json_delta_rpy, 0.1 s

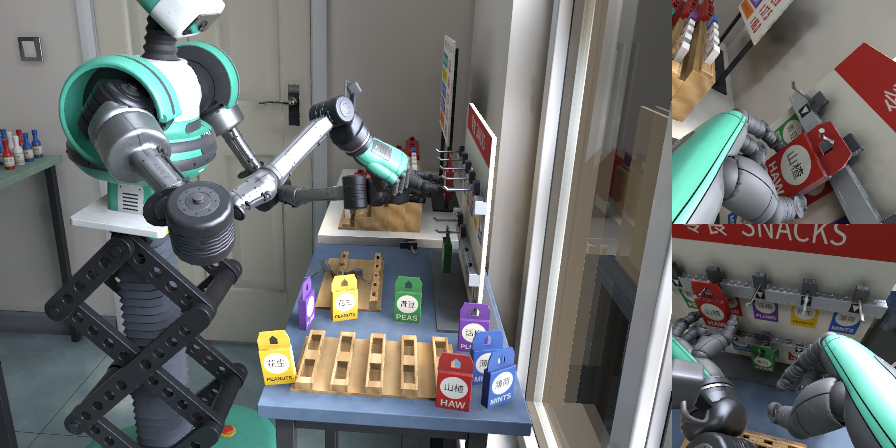R 497 -25 241, -3 55 -83, 99 -8 -9, 5, tips 15 33 125, 16 61 126, 7 44 74, -10 40 66, -22 39 59. L 621 126 207, 99 2 -12, 2 -100 0, 31, tips 15 -16 125, 15 -79 125, 7 -45 62, -10 -43 56, -22 -42 51. Base. Camera 528 -1213 583, -11 94 -33, 99 11 0

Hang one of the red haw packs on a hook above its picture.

{"left": {"grip": 0.36, "thumb": {"thumb_x": -0.1, "thumb_y": 1.8, "thumb_z": 0.1}}}
